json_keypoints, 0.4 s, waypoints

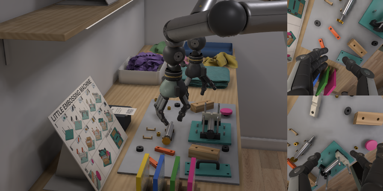R 465 -91 147, 0 -2 -100, -64 -77 1, 79, tips 0 -49 145, 23 102 129, 0 48 147, -23 102 130. L 514 247 178, 1 1 -100, -91 -42 -1, 38, tips 0 28 145, 23 -27 147, 0 -27 147, -23 -27 147. Base. Camera 337 1568 765, 19 -92 -35, -98 -21 -1
{"right": {"points": [465.0, -89.1, 266.6, 496.8, -53.2, 146.0, 433.6, -129.1, 147.2], "thumb": [0.0, -48.5, 145.2], "index": [23.0, 102.0, 129.3], "middle": [0.0, 48.0, 146.9], "ring": [-23.0, 102.2, 129.5]}, "left": {"points": [513.2, 246.5, 298.5, 487.9, 235.1, 178.2, 540.2, 259.4, 178.7], "thumb": [0.0, 28.2, 144.7], "index": [23.0, -27.0, 146.6], "middle": [0.0, -27.2, 146.8], "ring": [-23.0, -27.3, 147.0]}, "base": [0.0, 0.0, 0.000]}

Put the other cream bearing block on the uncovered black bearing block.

{"right": {"points": [521.7, -107.3, 261.3, 577.2, -95.9, 141.2, 466.8, -122.6, 141.4], "thumb": [0.0, -56.5, 145.1], "index": [23.0, 101.8, 129.7], "middle": [0.0, 54.6, 146.8], "ring": [-23.0, 101.7, 130.0]}, "left": {"points": [513.2, 246.7, 297.5, 487.6, 235.2, 177.3, 540.2, 259.7, 177.7], "thumb": [0.0, 29.0, 144.6], "index": [23.0, -27.2, 146.5], "middle": [0.0, -27.9, 146.8], "ring": [-23.0, -28.0, 146.9]}, "base": [0.1, 0.1, 0.000]}
